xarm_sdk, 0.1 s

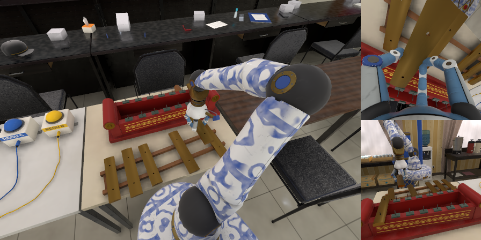R 356 -239 158, 0 1 -100, 23 97 1, 29, tips 0 -46 146, 6 9 141, -6 9 141. Base. Camera 3 105 755, 53 -39 -75, -59 -81 0
arm.set_servo_cartesian([355.9, -238.5, 158.0, 179.7, -0.1, 166.5])
arm.set_gripper_position(174)
arm.move_thumb(0.0, -46.1, 145.9)
arm.move_index(6.5, 8.8, 141.2)
arm.move_middle(-5.6, 8.9, 141.3)
base.move(0.0, 0.0, 0.0)

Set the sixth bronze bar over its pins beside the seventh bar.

arm.set_servo_cartesian([398.7, -256.3, 183.8, 179.7, -0.1, 165.0])
arm.set_gripper_position(87)
arm.move_thumb(0.0, -7.0, 132.0)
arm.move_index(-2.5, -14.1, 128.0)
arm.move_middle(2.5, -15.1, 127.2)
base.move(0.0, -0.1, 0.0)
